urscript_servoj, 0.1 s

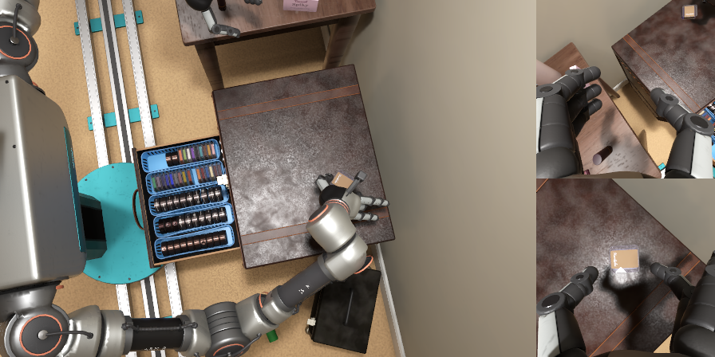R joints 51 16 -30 75 -132 84 -109, 708 -86 394, 36 39 -85, 73 -68 0, 64, tips 0 -44 145, 23 100 131, 0 38 147, -23 100 131. L joints 42 76 -27 122 -102 62 -95, 540 319 553, 67 -32 -67, -61 -75 -25, 61, tips 0 40 145, 23 -38 147, 0 -38 147, -23 -38 147. Torso joints 545. Camera 498 -198 1504, 3 15 -99, 98 -19 0
servoj([0.8895, 0.2863, -0.5288, 1.3166, -2.3032, 1.4719, -1.9082]) # right
rq_move(125) # right
set_thumb([0.000, -0.044, 0.145]) # right
set_index([0.023, 0.100, 0.131]) # right
set_middle([0.000, 0.038, 0.147]) # right
set_ring([-0.023, 0.100, 0.131]) # right
servoj([0.7294, 1.3349, -0.4747, 2.1248, -1.7841, 1.0774, -1.6524]) # left
rq_move(132) # left
set_thumb([0.000, 0.040, 0.145]) # left
set_index([0.023, -0.038, 0.147]) # left
set_middle([0.000, -0.038, 0.147]) # left
set_ring([-0.023, -0.038, 0.147]) # left
set_torso([0.545])

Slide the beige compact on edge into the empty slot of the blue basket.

servoj([0.8991, 0.2377, -0.5670, 1.2227, -2.3447, 1.4227, -1.9099]) # right
set_thumb([0.000, -0.042, 0.145]) # right
set_index([0.023, 0.104, 0.128]) # right
set_middle([0.000, 0.040, 0.147]) # right
set_ring([-0.023, 0.104, 0.128]) # right
servoj([0.7286, 1.3356, -0.4743, 2.1251, -1.7829, 1.0753, -1.6530]) # left
rq_move(134) # left
